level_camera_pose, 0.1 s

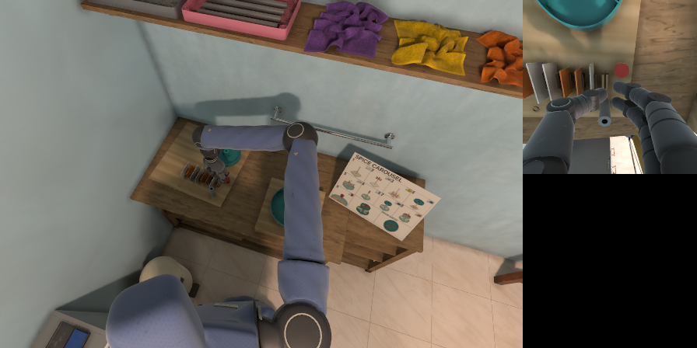R -230 1267 672, 3 100 -2, 91 -4 -42, 6, tips 0 -15 176, 15 14 178, -15 14 178. Base. Camera 1371, 0 88 48, 100 0 0
R443817418503600498591496458006t500500500i500500500m500500500 B500500500

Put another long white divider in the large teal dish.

R435819420502600500591498460006t500500501m500501500
